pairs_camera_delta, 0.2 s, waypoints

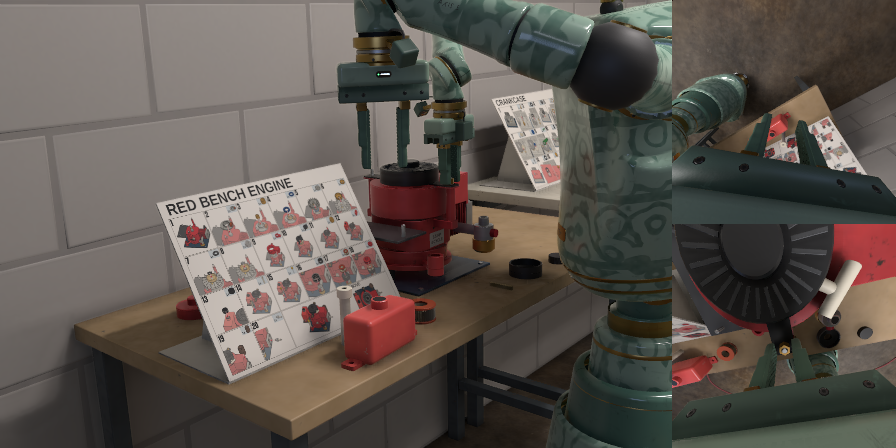R 230 -95 1522, 5 97 24, 68 -21 71, 22. L 62 -84 966, 4 97 25, -100 5 -2, 34. Base. Camera 1263, -5 -97 -24

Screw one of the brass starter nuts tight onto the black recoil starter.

R: position x=+0 y=-1 z=+0 rotation rx=-1.3 ry=-25.2 rz=-6.2 | L: position x=+0 y=+0 z=+0 | base forward=+0 left=+0 turn_left=+0.0
